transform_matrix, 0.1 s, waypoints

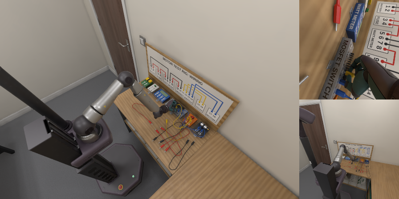R 700 -129 874, 67 -54 -51, 61 79 -5, 1, tips 17 35 106, 18 57 108, 6 45 62, -10 43 56, -22 42 51. Base. Camera 174 -523 1862, 33 50 -80, 78 -62 -7
matrix: -0.429 0.608 0.668 0.700 0.277 0.793 -0.543 -0.129 -0.860 -0.048 -0.508 0.874; gripper: 0.001; thumb: 0.017 0.035 0.106; index: 0.018 0.057 0.108; middle: 0.006 0.045 0.062; ring: -0.010 0.043 0.056; little: -0.022 0.042 0.051
base: 0.000 0.000 0.000

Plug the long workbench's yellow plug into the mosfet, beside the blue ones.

matrix: -0.429 0.608 0.668 0.699 0.278 0.792 -0.543 -0.131 -0.859 -0.047 -0.509 0.866; thumb: 0.021 0.056 0.093; index: 0.023 0.037 0.093; middle: 0.006 0.045 0.064; ring: -0.010 0.042 0.057; little: -0.021 0.041 0.052
